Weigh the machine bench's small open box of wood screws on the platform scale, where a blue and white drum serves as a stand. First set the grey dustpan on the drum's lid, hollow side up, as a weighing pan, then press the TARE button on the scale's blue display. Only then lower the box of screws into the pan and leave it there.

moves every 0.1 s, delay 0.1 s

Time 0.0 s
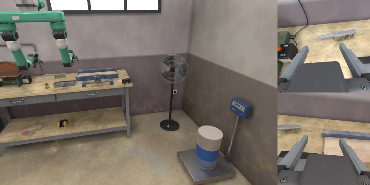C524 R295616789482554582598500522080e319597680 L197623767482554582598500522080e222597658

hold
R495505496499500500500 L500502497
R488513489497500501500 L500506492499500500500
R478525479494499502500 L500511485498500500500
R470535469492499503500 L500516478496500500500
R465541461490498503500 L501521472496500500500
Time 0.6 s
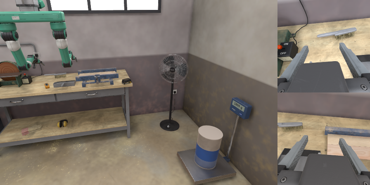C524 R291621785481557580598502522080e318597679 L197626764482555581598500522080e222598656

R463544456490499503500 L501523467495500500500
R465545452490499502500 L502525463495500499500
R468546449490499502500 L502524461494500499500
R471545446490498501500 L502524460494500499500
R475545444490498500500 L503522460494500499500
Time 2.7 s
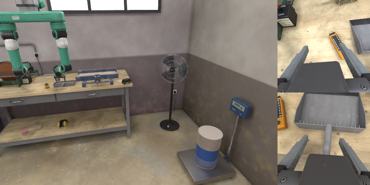C524 R269667730480580556597507524080e324601656 L201646727483569570598502522080e230601626

R503534517494502492500
R501529515496501495500
R499523512
R499518509498500499500
R499511506
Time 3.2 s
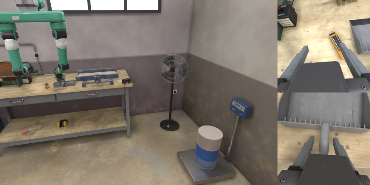C524 R270680736489585551598500521048e315600665 L201646727483569570598502522080e229601626

hold
R500502501
R500501501500500500460
R500500500500500500460
R500500500500500500460
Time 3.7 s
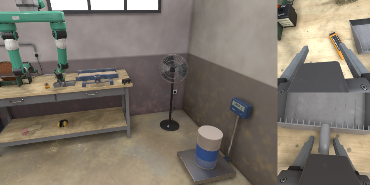C524 R270683737489586550598500521048e313599668 L201646727483569570598502522080e230601626

R501500500500500500461
hold
R500500500
hold
R500500500
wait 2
R500489500501500500500
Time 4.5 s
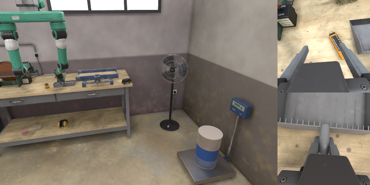C524 R270683737489586550598500521022e313599668 L201646727483569570598502522080e230601626

R501478499502499501500
R507467491504495502500
R514461480505491503500
R522458469506487504500
R525456463507486505500
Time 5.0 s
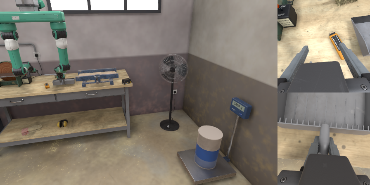C524 R272673733484585551596501527022e319601662 L201646727483569570598502522080e230601626

R524454461508485505500
R523451461509485505500
R520448463509486504500
R518445465510487504500
R516444467510488503500
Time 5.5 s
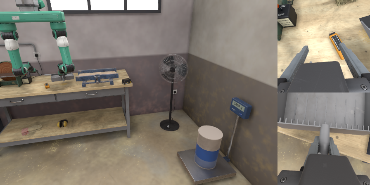C524 R281654718468578554588503547022e338598640 L201646727483569570598502521080e230601626

R514445470510489503500
R510452476508491503500
R507462483507493502500 L500500500
R504476490505496502500
hold
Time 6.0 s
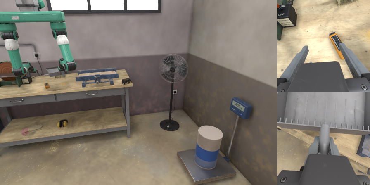C524 R286635707458571557581500559022e348590624 L201646727483569570598502522080e230601626

hold
hold
hold
hold
B500494496
B500483490
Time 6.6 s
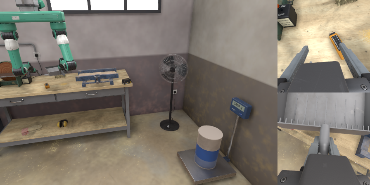C524 R287634706457570558580500560022e350589622 L201646727483569570598502522080e230601626

B500470483
B500459477
B500450471
B500443466
B500437463
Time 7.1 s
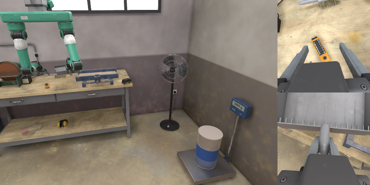C524 R310634709462570561585500553022e364589621 L227646736489569571599502514080e245601632

B499434461
B499433461
B499435461
B500439464
B500445468
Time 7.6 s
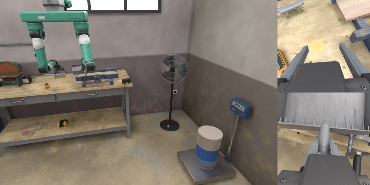C524 R354634710471570566592500540022e394589615 L275646749499569572600502500080e277601643

B500454473
B500464478
B500475485
B500487492
B501495495
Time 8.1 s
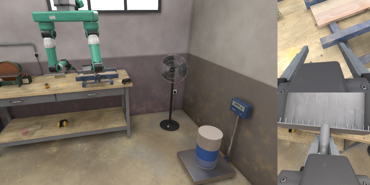C524 R379634707477570568595500533022e413589608 L303646752505569572600502491080e299601647

B504494489
B509486477
B513477463
B517469452
B520463442
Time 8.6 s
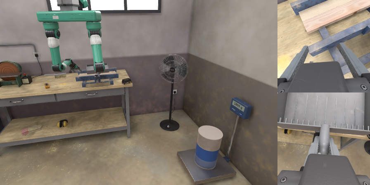C524 R390634708482570569597500525022e416589607 L319646759511569571599502483080e305601653

B522458435
B524454428
B525451424
B526450421
R500499500 B526450420
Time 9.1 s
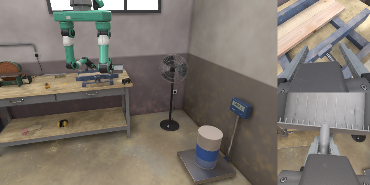C524 R428634704500570572600500499022e427589600 L372646772528569566591502459080e331601672

R500499500502499500500 B526451422
B525453426
B523456431
B520461438
B518467447
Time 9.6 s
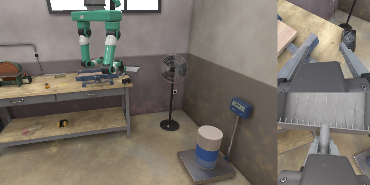C524 R466634690520569570596500473022e436588590 L431646770545569556577502436080e365601686

B515473457
B511480469
B507488481
hold
hold
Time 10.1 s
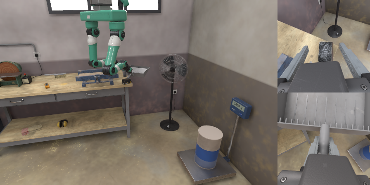C524 R482634680528569567592500461022e440588583 L456646764552569550568502427080e383601688

hold
hold
hold
L500511499498501502500
L500523499496503505500
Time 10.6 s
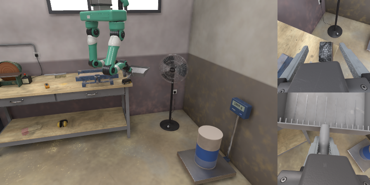C524 R481634680528569567592500462022e440588583 L456646764552569550568502427080e383601688

L500538497493504508500
L500547496491506510500
L499545494491506510500
L499538494492505508500
L498524496
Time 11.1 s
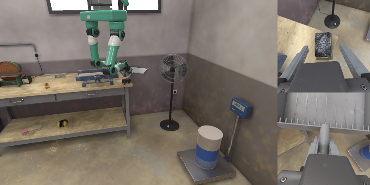C524 R482634680528569567592500462022e440588583 L456661763547579539563502422080e387601693

L499512498
hold
hold
hold
L503508507497501503500
L506517513495502505500
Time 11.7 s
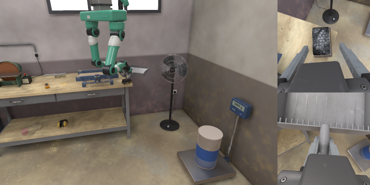C524 R482634680528569567592500462022e440588583 L455666762545582536562501421080e389601695

L509524517495502505500
L511526516496501504500
L510525512
L510522509
L509519507
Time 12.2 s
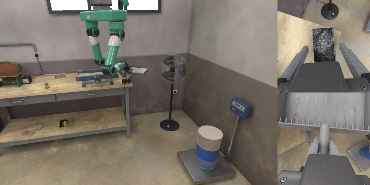C524 R482634680528569567592500462022e440588583 L459674768541586531560500420080e397600705

L509517506
L508516506
L507514505
L504510503
L502505502
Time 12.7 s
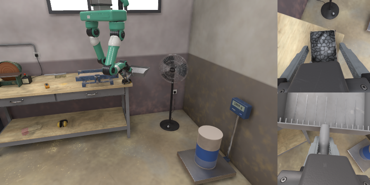C524 R482634680528569567592500462022e440588583 L462681770541586531560500420080e402598711

hold
L500500501500500500495
hold
hold
L500500500500500500495
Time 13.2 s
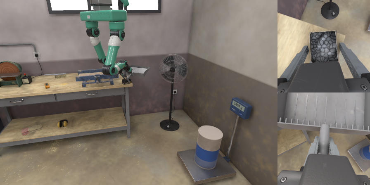C524 R482634680528569567592500462022e440588583 L463682771541586531560500420076e403598712

hold
L500500500500500500495
hold
hold
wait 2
L501490501501500499500
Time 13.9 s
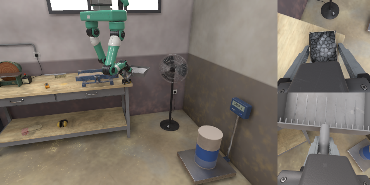C524 R482634680528569567592500462022e440588583 L463682771541586531560500420071e403598712

L501477501502500498500
R500499500 L503457503505500496500
L501444505507499494500
L489439503509497492500
L474443502509495492500
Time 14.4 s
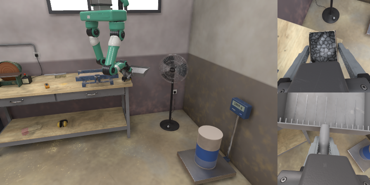C524 R482634680528569567592500462022e440588583 L463670771544583535561501420071e399600707

L455459499507492494500
L442476496504490496500
L434491491501489498500
L431498486500488499500
L433501481499487499500
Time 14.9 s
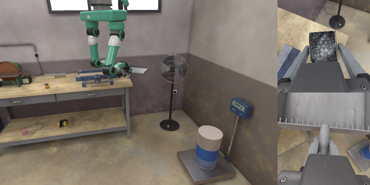C524 R481634680528569567592500462022e440588583 L443657770545577545569502428071e387601692

L437500477499487499500
L447499477499488500500
L459498480499490500500
L475498487
hold
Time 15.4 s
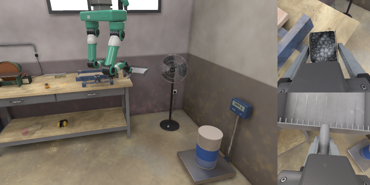C524 R481634680528569567592500462022e440588583 L422657761538578550580501440071e383598674

hold
hold
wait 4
L499500500
hold
hold
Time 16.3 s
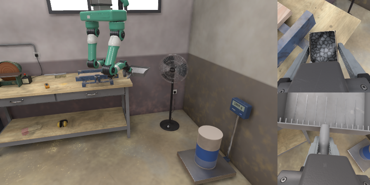C524 R482634680528569567592500462022e440588583 L420657760537578551581500441071e384597671

hold
hold
B501499500
B503497499
B507493497
B511488495
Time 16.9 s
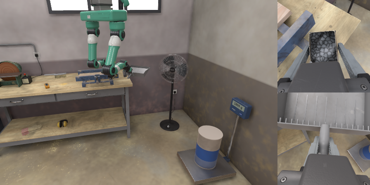C524 R483634680528569567592500461022e440588583 L421658760537578551581500441071e385597671

B516484494
B520480492
B523476491
B526473489
B529469488
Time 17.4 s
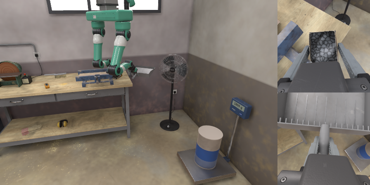C524 R497634677530569566591500459022e451588582 L437658760538578550579500439071e398597671

B533466486
B536463485
B539460484
B541457484
B543454483
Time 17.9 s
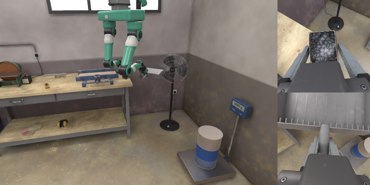C524 R525634671533569564589500454022e473588579 L470658757541578548576500434071e424597671

B545452481
B548450480
B549449480
B550447479
B551446479
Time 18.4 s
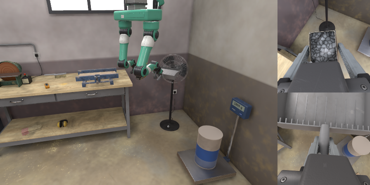C524 R562634661538569562585500448022e502588573 L513658750544578545571500429071e460597668

B552445479
B552445479
B552445478
B552445478
B552445478
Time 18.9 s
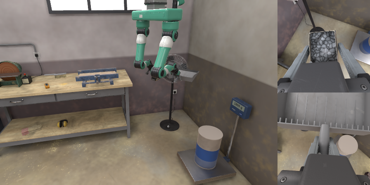C524 R601634647543569558581500441022e535588563 L560658740548578541565500424071e500597661

B551446479
B550447480
B549449480
B547451481
B545453481
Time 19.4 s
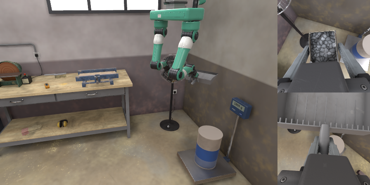C524 R639634630547569555576500435022e566588552 L604658726551578537559500419071e539597652

B543454482
B541457483
B539460485
B536463486
B532466487
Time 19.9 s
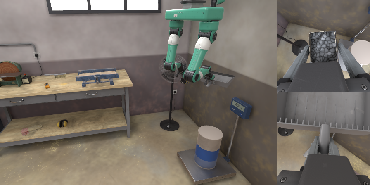C524 R668634614550569552572500431022e592588540 L640658712553578534554500416071e571597642

B529470488
B525474489
L500498501 B522477491
B519481492
B515485494
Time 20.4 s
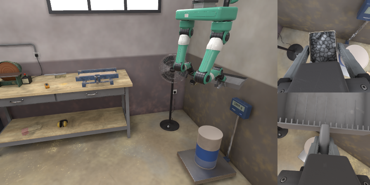C524 R686634603552569550569500428022e608588532 L662658702554578532550500414071e592597634

B511489496
B507493497
hold
hold
hold
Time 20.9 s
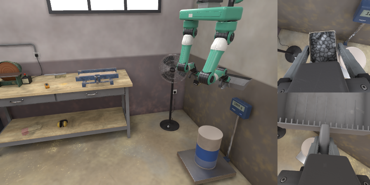C524 R692634600553569549568500427022e614588529 L668658699554578531549500413071e599597632

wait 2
R500500500
R500503500e500503500 L500501500e500503499
R500507500e500507500 L500506500e500507499
R500512500e500513500 L500511500e500513499
R500516500e500518500 L500516500e500518499
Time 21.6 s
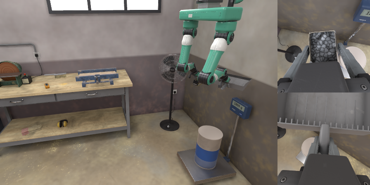C524 R691635600553569549568500427022e613589529 L668658699555578531549500413071e599598632

R500521501e500523500 L500521500e500523499
R500526501e500527500 L500526500e500526499
R501531501e500529500 L500530500e500528500
R501535500e500529500 L500534500e501529500
R500533500e500529500 L500532500e500529500
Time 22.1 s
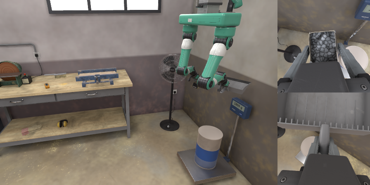C524 R691644600553569549568500427022e614598529 L668668699554578531549500413071e599607632

R500531500e500529500 L500531500e500529500
R500528500e500529500 L500529500e500529500
R500528500e500529500 L500528500e500529500
R500528500e500529500 L500528501e500529499
R500529500e500529500 L500528500e500529499
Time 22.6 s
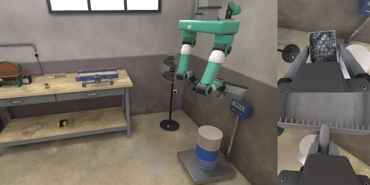C524 R691657600553569549568500427022e614610529 L668681699555578531549500413071e599619632

R500529500e500529500 L500529500e500529499
R500528501e500529500 L500527500e500529499
R500528501e500529500 L499528500e500529499
R500527501e500529500 L500527500e500529499
R501528500e500529500 L500528500e500529499
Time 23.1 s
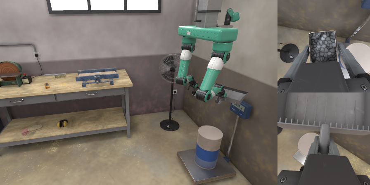C524 R691669600553569549568500427022e614622529 L668693699555578531549500413071e599631632

R501529500e500529500 L500529500e500529500
R500529500e500529500 L500527501e500529500
R500529500e500529500 L500528501e500529500
R500529500e500529500 L500528500e500529500
R500529500e500529500 L500529500e500529499
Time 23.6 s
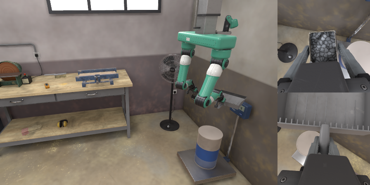C524 R691681600553569549568500427022e614634529 L668704699555578531549500413071e599642632

R500529501e500529500 L500528500e500529499
R500528501e500529500 L500528500e500529499
R500527501e500529500 L500527500e500529499
R501528500e500529500 L500527500e500529499
R501528500e500529500 L500527500e500529499
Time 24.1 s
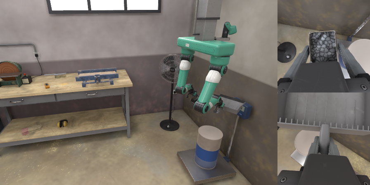C524 R691692600553569549568500427022e614645529 L668716699555578531549500413071e599654632

R500528500e500529500 L500527500e500529499
R500528500e500529500 L500528500e500529499
R500528500e500529500 L500529500e500529499
R500528500e500529500 L500528500e500529499
R500526501e500529500 L500526500e500529499
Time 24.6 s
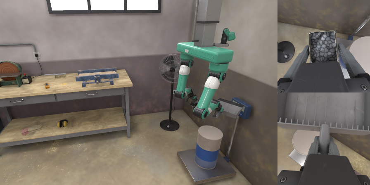C524 R691704600553569549568500427022e613657529 L668728699555578531549500413071e599666632

R500522501e500529500 L500521501e499529499
R500517501e500524500 L500517501e499523499
R501512500e500516500 L500511501e500516500
L500506500
R501503500
